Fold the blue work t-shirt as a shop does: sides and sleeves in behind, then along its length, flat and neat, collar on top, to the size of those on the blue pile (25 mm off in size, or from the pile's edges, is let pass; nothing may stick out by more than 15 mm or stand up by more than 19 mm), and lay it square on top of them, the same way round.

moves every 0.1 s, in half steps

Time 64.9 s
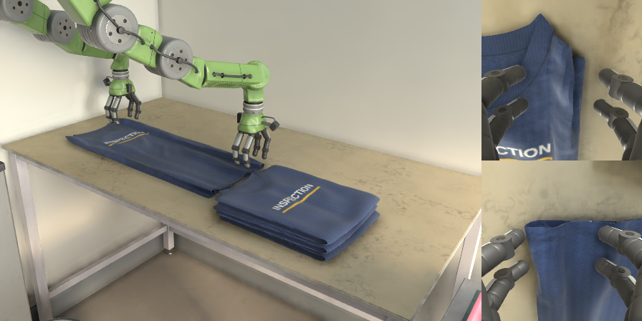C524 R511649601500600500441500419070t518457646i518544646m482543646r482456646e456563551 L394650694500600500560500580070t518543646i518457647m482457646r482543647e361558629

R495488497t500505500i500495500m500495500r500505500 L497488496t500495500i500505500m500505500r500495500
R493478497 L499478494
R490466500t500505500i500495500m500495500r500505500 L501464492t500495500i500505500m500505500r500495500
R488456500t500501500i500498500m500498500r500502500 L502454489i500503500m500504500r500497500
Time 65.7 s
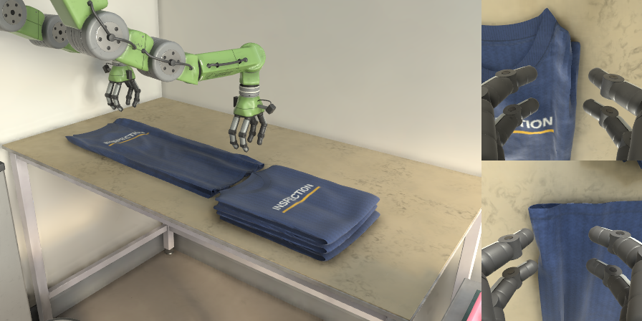C524 R508636601500600500440500420051t518466646i518534646m482533646r482466646e452564549 L395636692501600501560499580051t518534646i518467646m482467646r482533646e360560624

R496486499 L501486496i500497500
R498494498 Lr500502500
Rm500501500
hold
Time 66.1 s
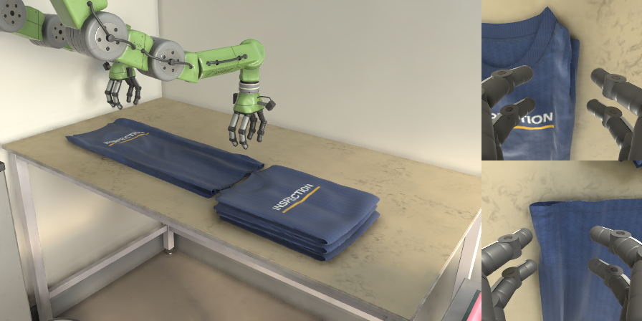C524 R507635601500600499440499420055t518464647i518535647m482536647r482465647e451563549 L396635692500600501560499580055t518535646i518464646m482464647r482536646e360560623

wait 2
L495498497
B501501499
R495498497 L493498493 B502502498
R495498497500498500500 L492500491500498500500 B503503497
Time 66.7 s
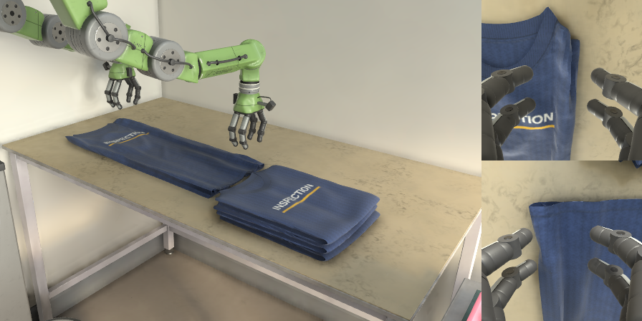C524 R507635601500600500440499420055t518464647i518535647m482536647r482465647e451564549 L396635692500600501560499580055t518535646i518464646m482464647r482536646e360561623

R493498497 L490500492 B504503496
R493498497500498500500 L488498490500498500500 B505504495
R493500497 L483500485 B506505494
R493498495500496500500 L483498485500498500500 B507506493
